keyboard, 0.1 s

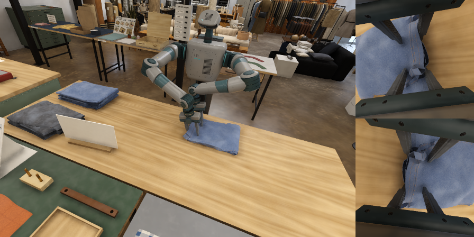R 166 775 858, 28 96 1, 91 -26 -34, 54. L 204 775 959, 21 96 -19, -90 26 34, 53. Base. Camera 1617, 5 61 79, 100 -8 0

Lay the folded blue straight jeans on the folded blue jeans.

R> x3 L> d1 l1 x3
